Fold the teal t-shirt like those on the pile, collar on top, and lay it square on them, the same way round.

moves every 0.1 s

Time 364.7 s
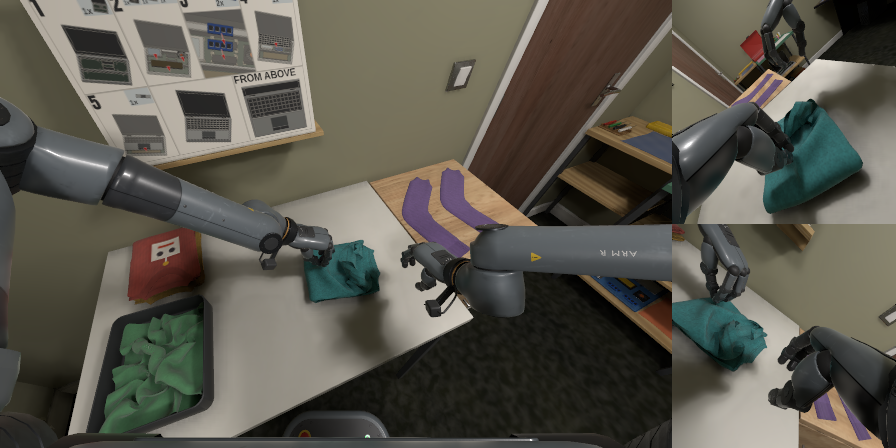C549 R546628325494598517472483594041t517518624i526575625m506575625r485575621e621530264 L491638342511599502404511475000t516460623i524448625m506450624r487448621e411528304 E500549

L503512499
L503511499501500499500
L504511499
L504510499500500499500t501492497i499506498m500503499r500504500
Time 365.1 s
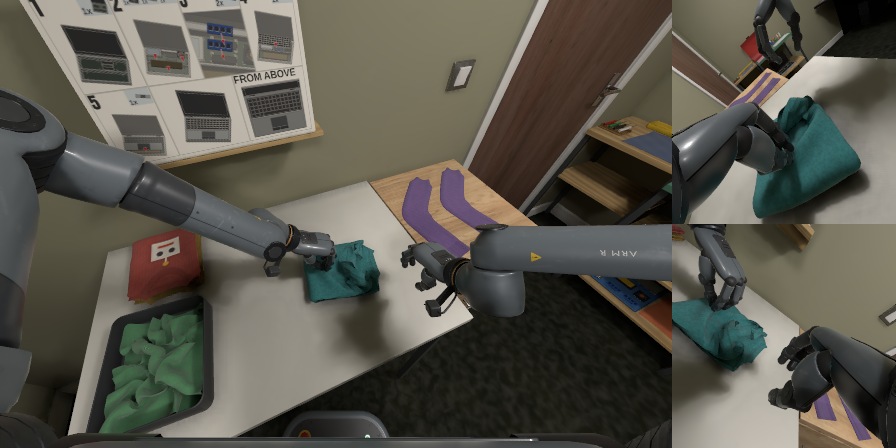C549 R546628325494598517472483594041t517518624i526575625m506575625r485575621e621530264 L492643342512599503404512475000t517460623i524448625m506450624r487449621e415529306 E500549

L504508500500500499500t503479491i499514494m500507497
L504506500t505468483i498520490m500510495
L505505500i498520490m500510495
L507504501501500499500t506470484
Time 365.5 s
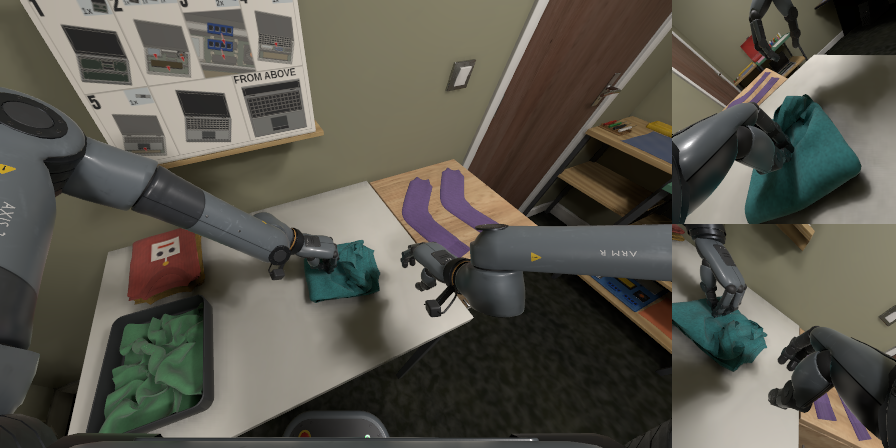C549 R546628325494598517472483594041t517518624i526575625m506575625r485575621e621530264 L495646342513599503404513475000t515455622i524449624m506451624r487452621e418531308 E500549

L507504501
L507504501500500500500
L508503502i498521490
L508501503
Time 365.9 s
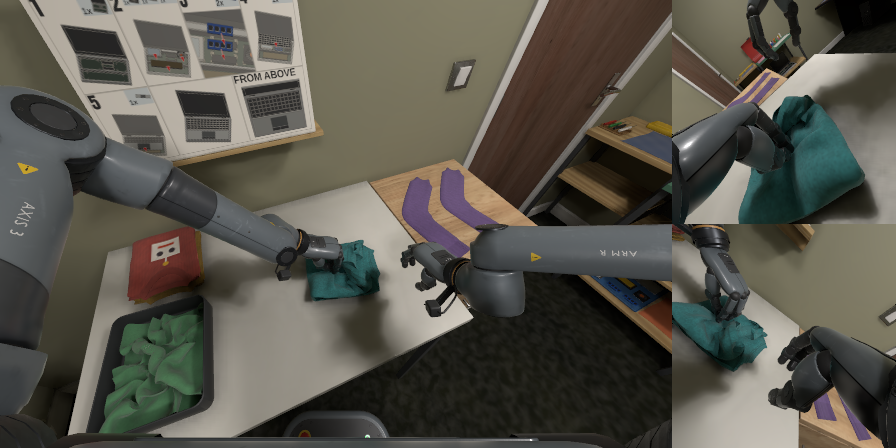C549 R546628325494598517472483594041t517518624i526575625m506575625r485575621e621530264 L498648343513599503404514475000t516455622i524449625m506451624r487452621e422532309 E500549

L509501502
L510500502
L510500502t506471484m500511494
L510500502
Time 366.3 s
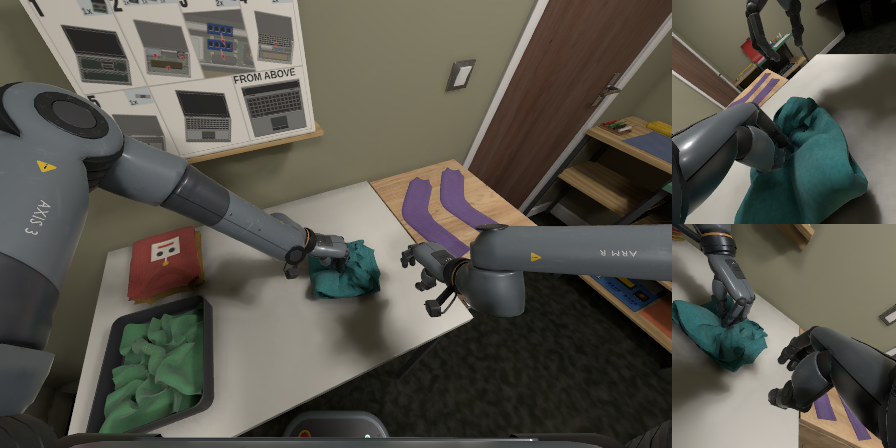C549 R546628325494598517472483594041t517518624i526575625m506575625r485575621e621530264 L502648344513599503404514475000t515455622i524450625m506451624r487452621e426532311 E500549

L511501502
L511500503
L511500503
L512500503
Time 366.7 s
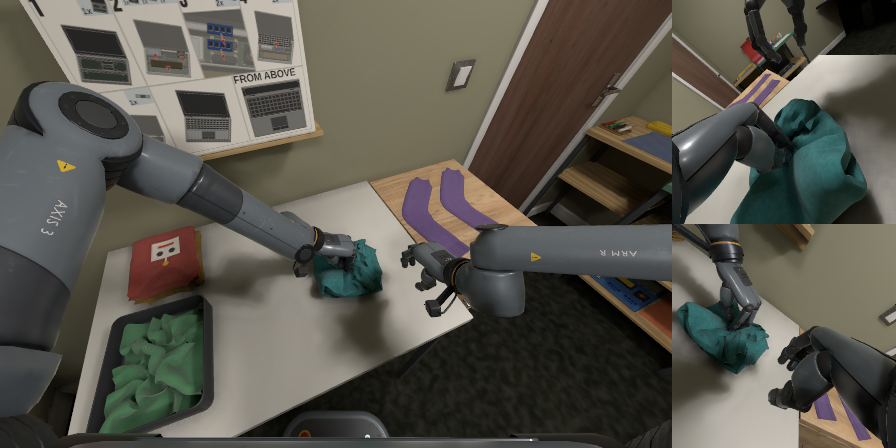C549 R546628325494598517472483594041t517518624i526575625m506575625r485575621e621530264 L507648345513599503404514475000t515455622i524450625m506451624r487452621e431532312 E500549

L513500502
L513500503
L512500503
L512500503
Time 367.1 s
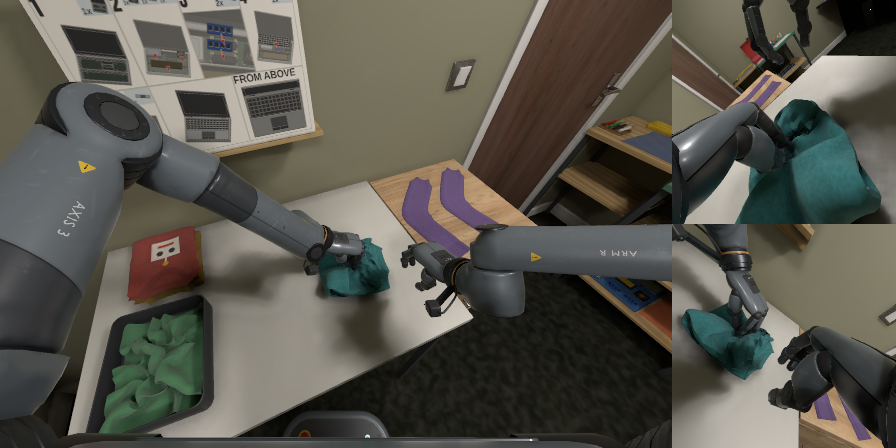C549 R546628325494598517472483594041t517518624i526575625m506575625r485575621e621530264 L512648346513599503404514475000t515455622i524450625m506451624r487452621e436533313 E500549

L512500503
L513500503
L513500503
L512500502
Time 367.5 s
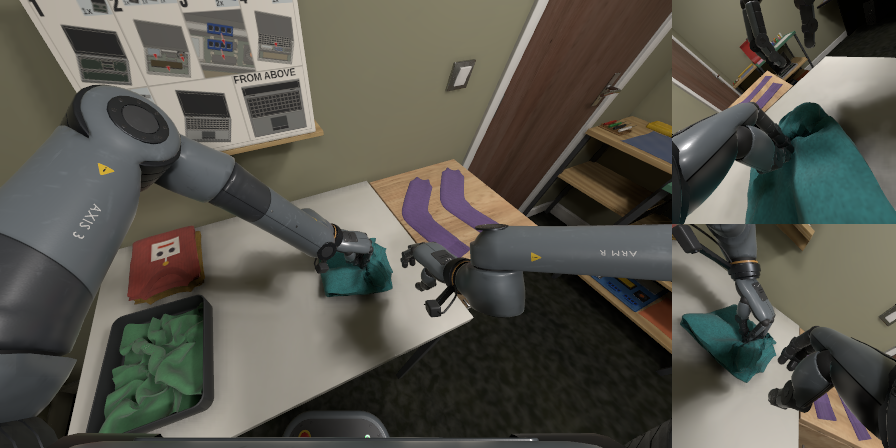C549 R546628325494598517472483594041t517518624i526575625m506575625r485575621e621530264 L518648347513599503404514475000t515455622i524450625m506451624r487453621e441534313 E500549

L512500503
L512500503
L511500503
L510500502
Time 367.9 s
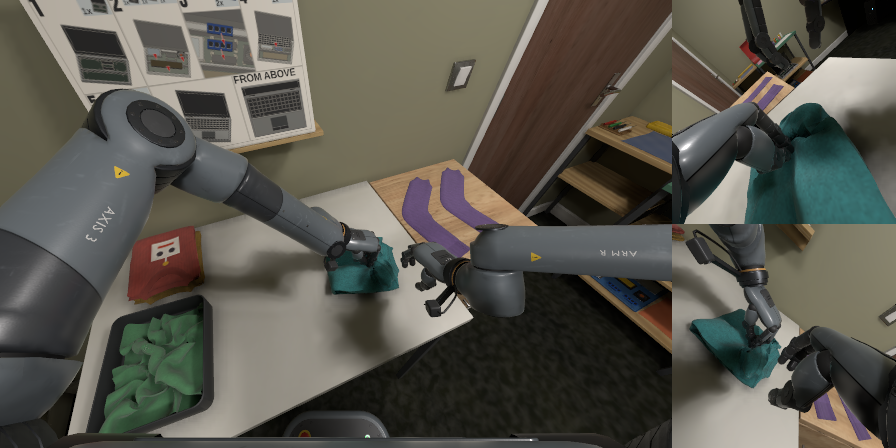C549 R546628325494598517472483594041t517518624i526575625m506575625r485575621e621530264 L523648348513599503404514475000t515455622i524450625m506451624r487453621e445535313 E500549

L510500503
L509500503
L509500502
L509498502
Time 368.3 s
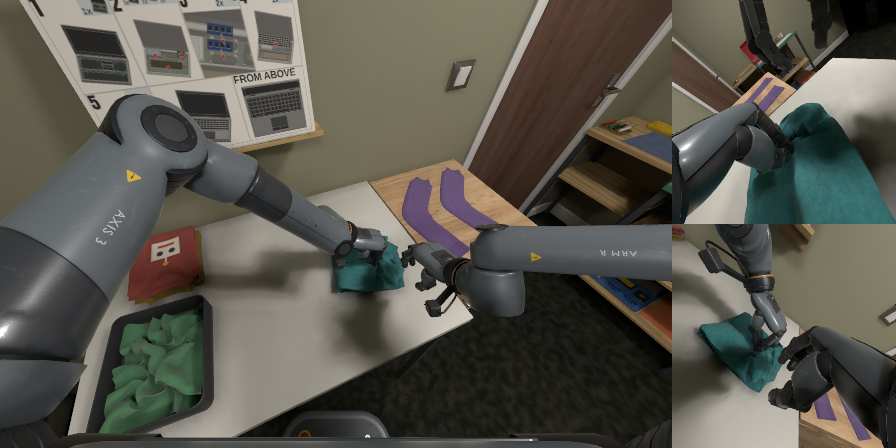C549 R546628325494598517472483594041t517518624i526575625m506575625r485575621e621530264 L527648350513599503404514475000t515455622i524450625m506451624r487453621e448536314 E500549

L508496503
L507493503
L506490502
L504490501
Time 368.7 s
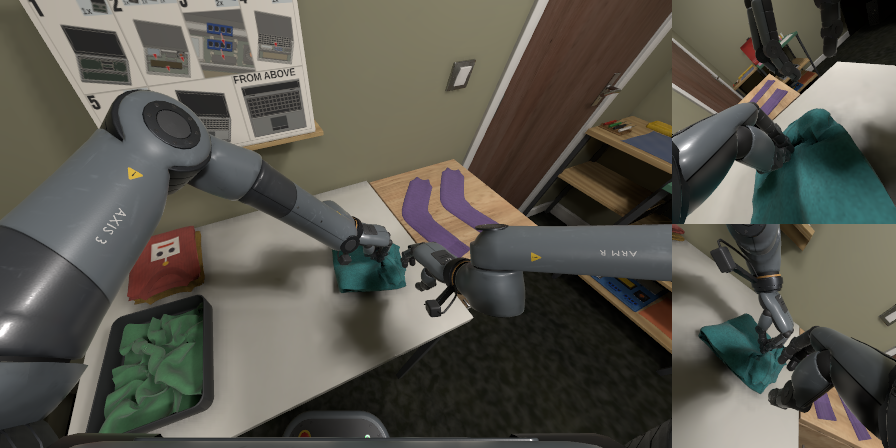C549 R546628325494598517472483594041t517518624i526575625m506575625r485575621e621530264 L530645351513599503404514475000t515455622i524450625m506451624r487453621e450535313 E500549

L501491501500501500500
L498491502500502500500
L497491503500502500500
L496491504500502500500
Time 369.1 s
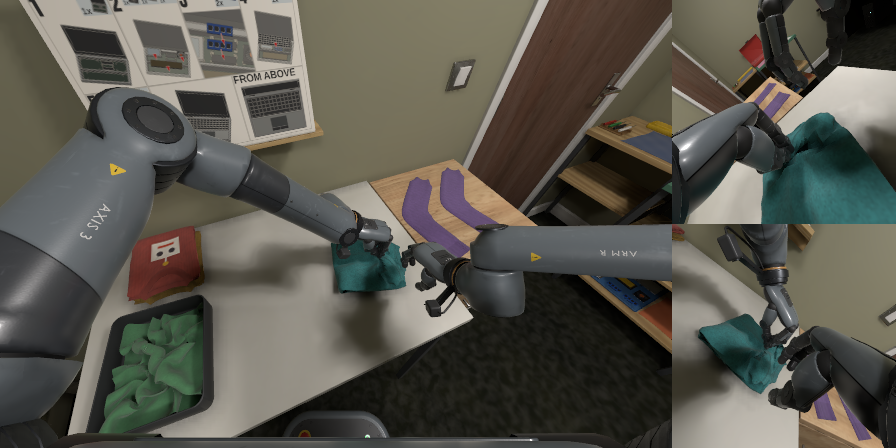C549 R546628325494598517472483594041t517518624i526575625m506575625r485575621e621530264 L529641352513599503404514477000t515455622i524450625m506451624r487453621e446534313 E500549

L495491503
L494491504500501500500
L493491505500502500500t504480491i499513493m500505496r500496500
L490491506500502500500t503487494i499509496m500503498
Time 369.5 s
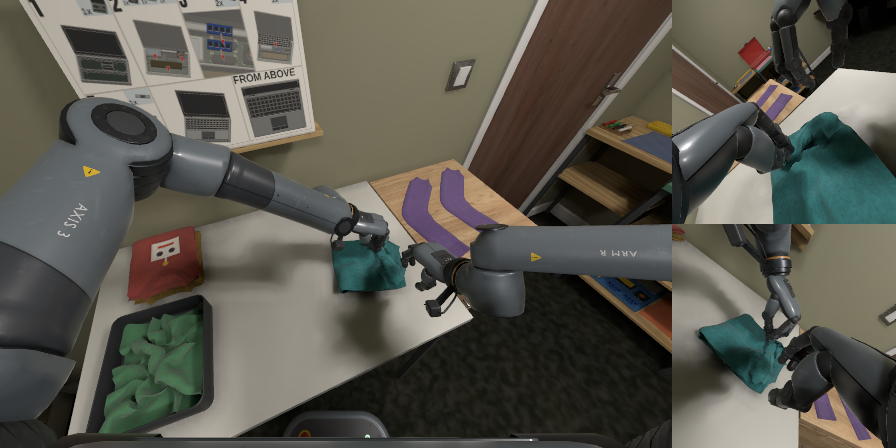C549 R546628325494598517472482594041t517518624i526575625m506575625r485575621e621530264 L527637353513599503403513479000t515455622i524450625m506451624r487452621e438537313 E500549

L489491506t502492496i500506497m500501499
L488491506500501500500t501496498i500504499m500501500e483506498
L488492505500502500500t500502500i500501500m500499501e483506497
L493494503i500501500
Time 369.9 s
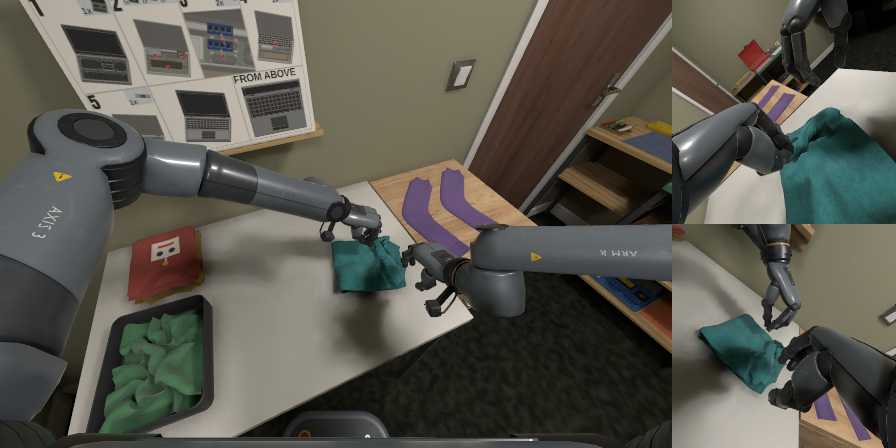C549 R546628325494598517472483594041t517518624i526575625m506575625r485575621e621530264 L521633356513599503403513482000t516458622i524448625m506449625r487449621e430539312 E500549

L498498501i500501499m500499500
L500500500
hold
Rt500503500i500497500m500497500r500498500
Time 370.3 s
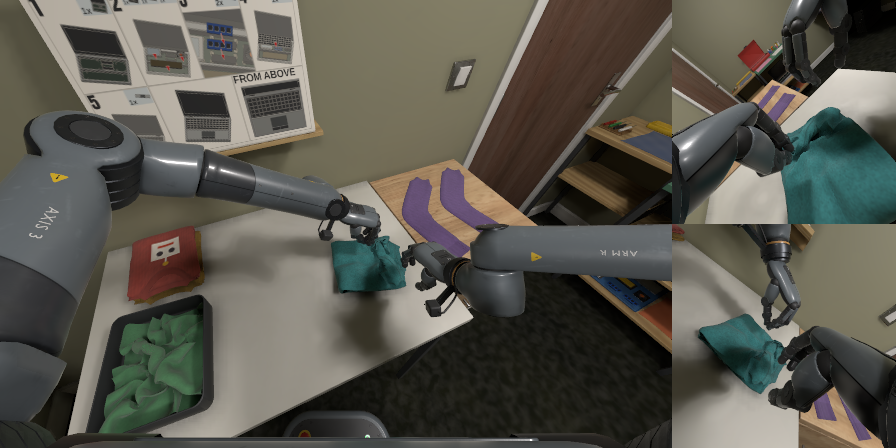C549 R546628325494598517472483594041t517518624i526575625m506575625r485575621e621530264 L521633356513599503403513482000t515459622i524448625m506448625r487449621e429539312 E500549

R499500501500496500500t500506499m500498499r500497500 L501500501t500505500i500495501m500495500r500495500
R498501502500492500500t500503500m500498500r500498500 Lt500514501i501486502m500487501r499486501
R498501503500490500500m500499500r500499500 L502500502500500501500t500520501i502482502m500484501r498482501
R498501503500488500500t500499500 L503500503i502482501m500487500r499488499
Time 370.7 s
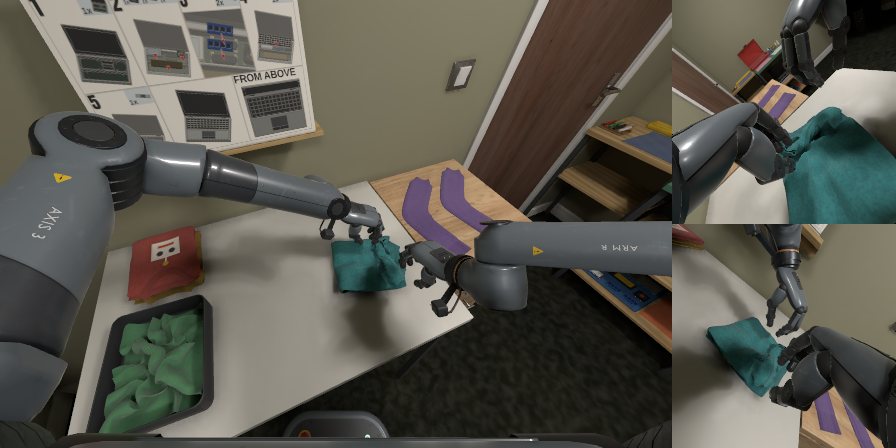C549 R546628326493598516460483590034t517522624i526572625m506573624r485573621e621530264 L522633357512599503402513482024t515474623i525433627m506435626r486434622e430540312 E500549

R499501503499488499500 L503500503499500501500i501491499m500490499r499491499
R499501503499487499500 L503501503t501503500
R498501504500487500500 L503500504500500501500m500497500
R497501504500487500500 L503500504500500502500i500500499
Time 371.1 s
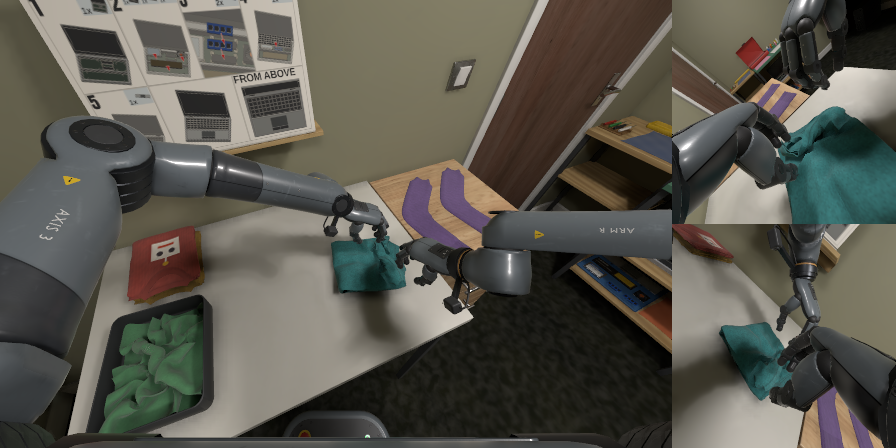C549 R545629327491599513444484581035t517522623i526572625m506572624r485573621e620528265 L523633359511599502402511482036t516479623i526427625m506427625r485428621e432541313 E500549

R497501504499486500500 L504500505
R498501504499485500500 L504501505500499501500t501499501i500501500
R498501505500485500500 L503501505500499502500i500501500
R498501505500485499500 L503500505
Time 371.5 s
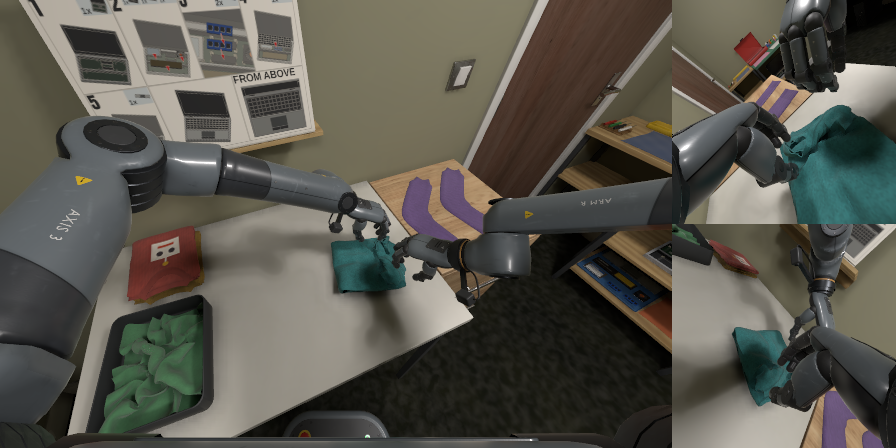C549 R544630329488599510427484566035t517522623i526572625m506572624r485572621e613519274 L525633361508600502402508481035t517479624i526428625m506427625r485427621e435541313 E500549

R499502505500486499500 L504500505500500502500
R499502505500485499500 L504500505
R499502503499485499500 L505500505500500501500
R500502503499485499500e481493516 L504501505499500502500
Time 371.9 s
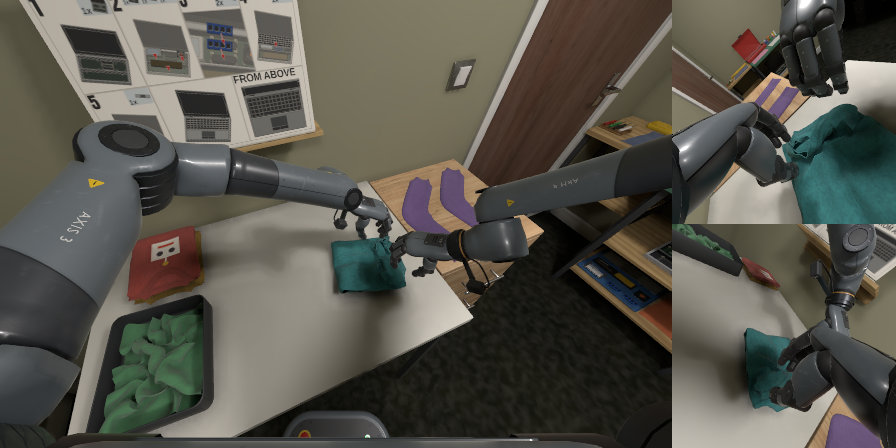C549 R544631331487599507414486548035t517522623i526572625m506572624r485572621e602512284 L527634363506600501402506481034t517478624i526428625m506427625r485427621e437543314 E500549

R499503504500486500500 L504501505
R499503504500486500500 L504500504500500502500
R499502504500485500500 L504500505
R499502504500486500500 L504500505500500501500
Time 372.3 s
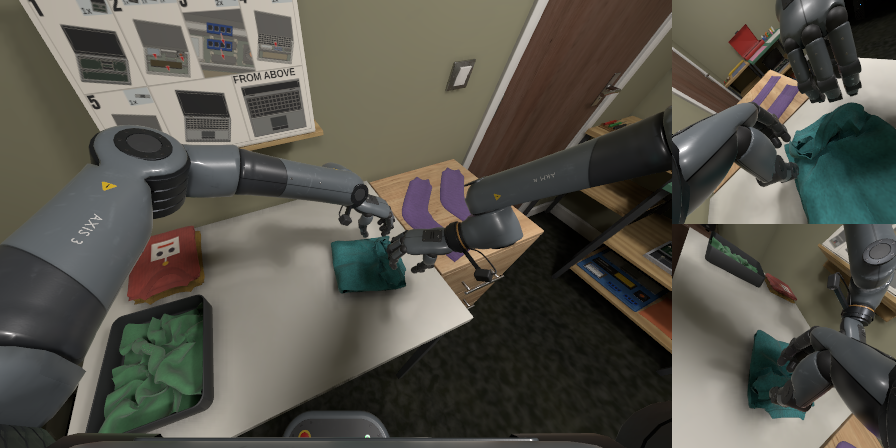C549 R543632332486599504405485528035t517522623i526572625m506572624r485572621e596512290 L528634365504600500402504481034t517478624i526428625m506427625r485427621e441544314 E500549

R499503504500486500500 L504500504500499501500
R499503504500487500500 L504500504500499502500
R500502503500487500500 L503500504
R500502503500487500500 L503500504500500501500
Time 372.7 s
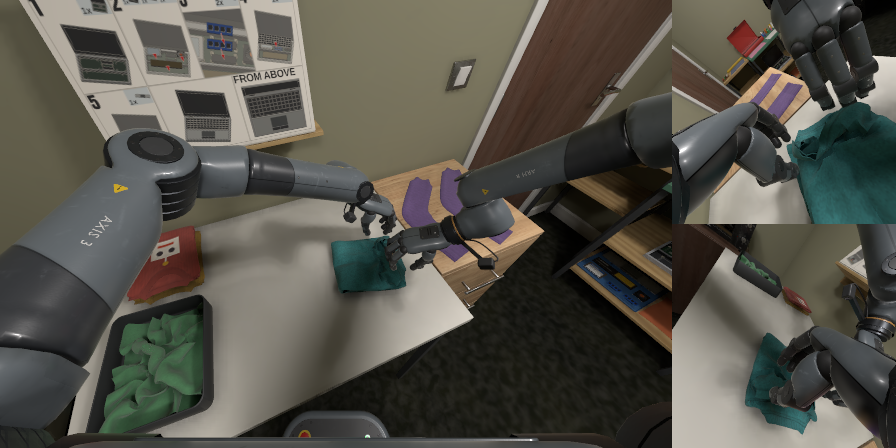C549 R543633334485599501401485508035t517522623i526572625m506572624r485572621e591513294 L530634367501600500402502480034t517478624i526428625m506427625r485427621e444545314 E500549

R500502504501488500500 L503500504500500501500
R500503504501489499500 L503500502
R500503503500490499500 L502500502500500501500
R499502502500491500500 L501500502
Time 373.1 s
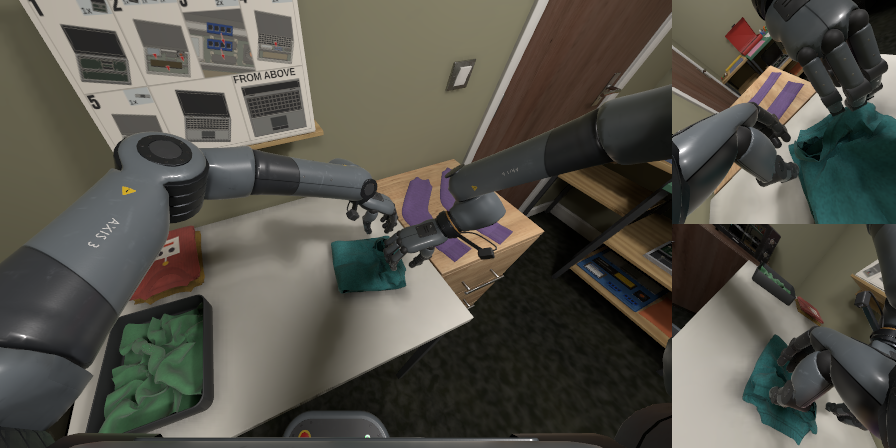C549 R543634335486599499401486492035t517522623i526572625m506572624r485572621e588516298 L531634368500600500402500480034t517478624i526428625m506427625r485427621e446547314 E500549

R500501501500494500500
hold
hold
hold
L500500500
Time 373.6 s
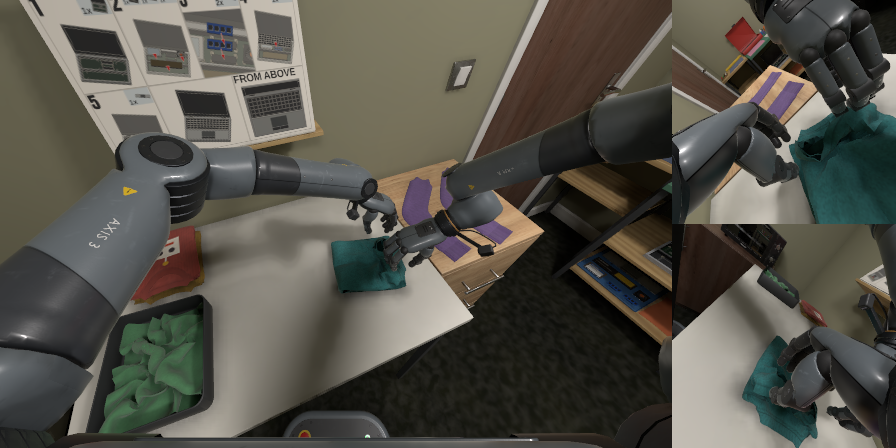C549 R543634336486599498402486488035t517522623i526572625m506572624r485572621e587517299 L531634368500600500402500480034t517478624i526428625m506427625r485427621e446547314 E500549

R500500501 L501501500t500505500i500495500m500496500r500496500
R500502501 L502502499500501500500t500510500i501490500m500490500r499490500
R499504501500500501500 L503503498t500513500i501487500m500487500r499487500
R499505502 L504505497500501500500
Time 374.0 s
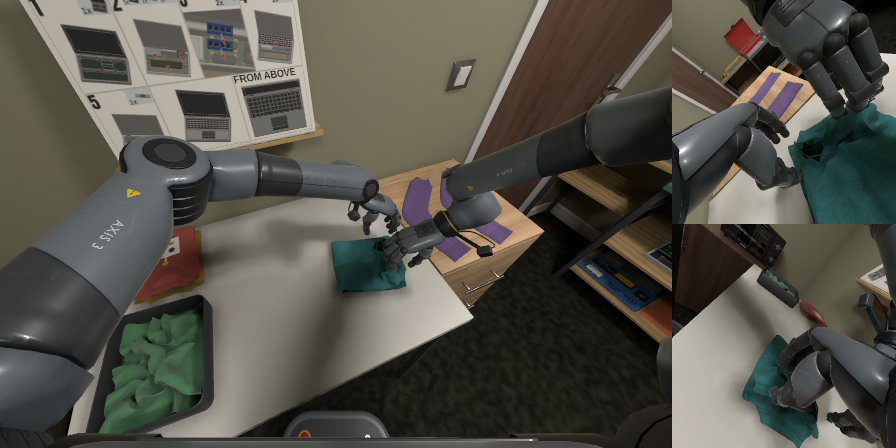C549 R543635336485599498402485488035t517522623i526572625m506572624r485572621e587518299 L532635368500600500402500481056t517489624i527417625m506416625r484416621e447548314 E500549

R499506503500500501500 L504506497500502500500
R500507502500500501500 L503506497500502500500
R500508502500500501500 L503506497500502500500e505504500
R499508502500500501500 L504507497500502500500e507505500
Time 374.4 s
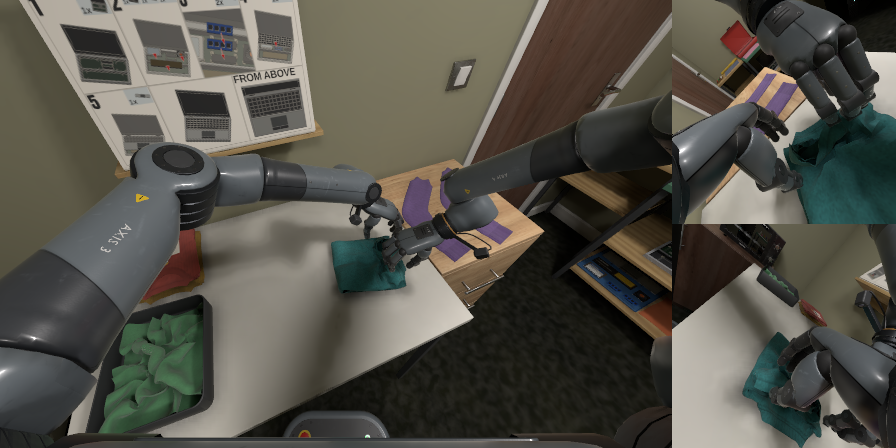C549 R543638337484599498402484488035t517522623i526572625m506572624r485572621e587521301 L533638367500600500401500484062t517492624i527415625m506414625r484414621e448550314 E500549

R499508501500500501500 L503508498500502500500e505506499
R500508500500500501500 L502508499500502500500
R500509500 L501509498500502500500
R500509500 L501509499
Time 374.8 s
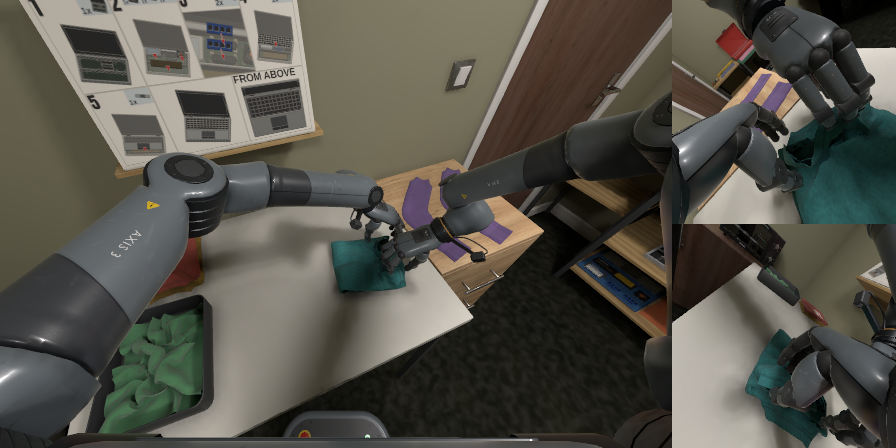C549 R543643337482598498402482488035t517522623i526572625m506572624r485572621e587525302 L534642366500600500401500487062t517492624i527415625m506414625r484414621e450553313 E500549

R500509500 L501508499500501500500
R500508500 L501508499
R500508500 L500508499
R500507500 L500508499500501500500
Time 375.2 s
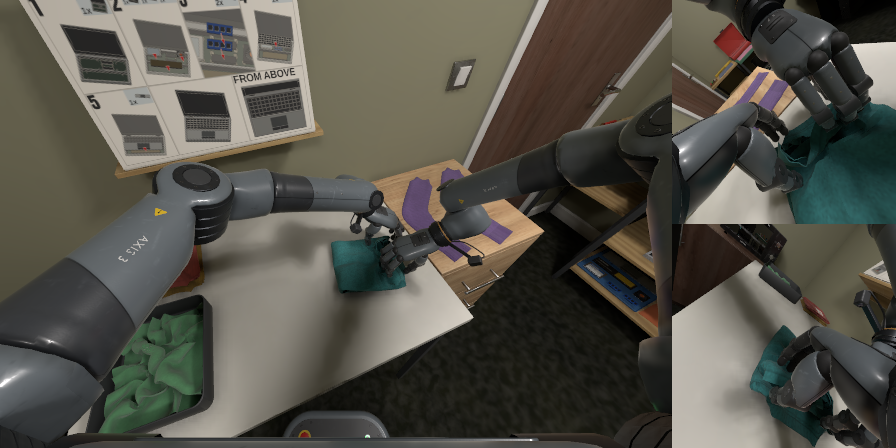C549 R543646337482598498402482488035t517522623i526572625m506572624r485572621e587528303 L534646365500600500401500488062t517492624i527415625m506414625r484414621e451556313 E500549

R500507500 L500507500
R500506500 L500506500
R500504500 L500504500
hold
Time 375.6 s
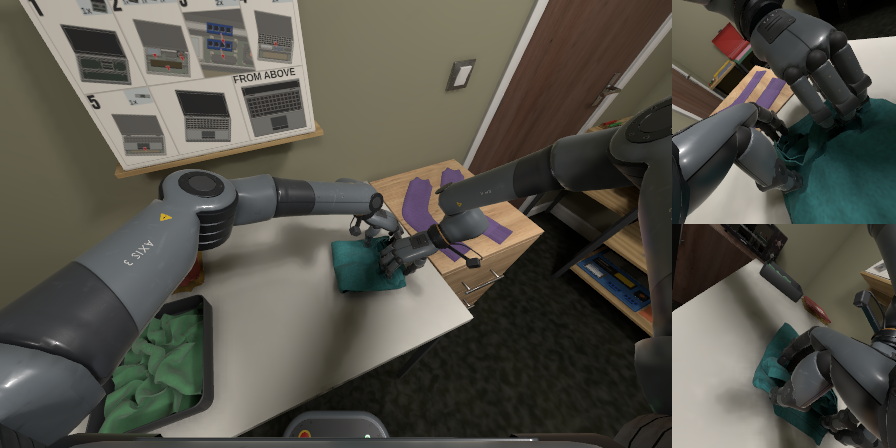C549 R543648337482598498402482488035t517522623i526572625m506572624r485572621e587530303 L534648365500600500401500489062t517492624i527415625m506414625r484414621e452559312 E500549

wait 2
Rt500501500i500498500m500499500r500499500 Li500501500m500502500r500502500
R499500500t500505500i499494500m500495500r500496500 Lt500497500i500504500m500505500r500505500
Rr500496500 L501500500
Rt500504500i499494500m500495500r500496500 Li500505500m500505500r500505500
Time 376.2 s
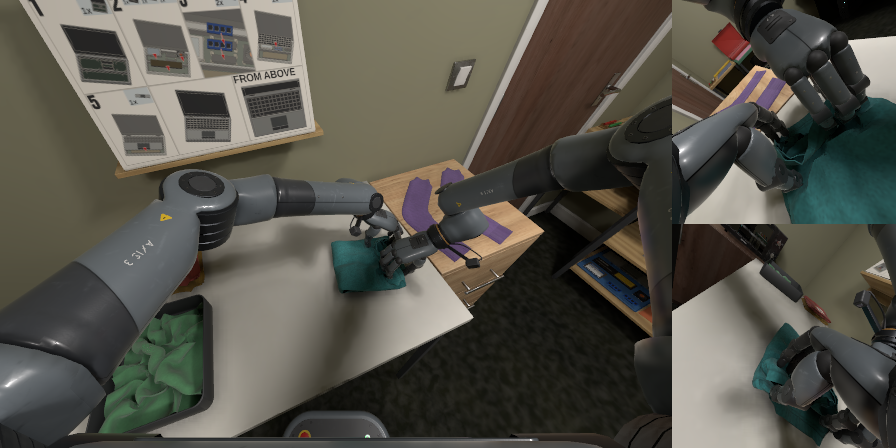C549 R543648337482598498402482488029t517524623i525569625m506570625r485570621e586530304 L534648365500600500401500489058t517491624i527417625m506417625r484417621e452559312 E500549

Rt500504500i499494500m500495500r500496500 Lt500497500i500505500m500506500r500505500
Ri499494500m500495500r500496500 Lt500497500i500505500m500506500r500505500
Rt500504500i499493500m500495500r500496500 Lt500496500i500505500m500506500r500505500
Rt500504500i499493499m500495500r500496500 Lt500496500i500505500m500506500r500505500
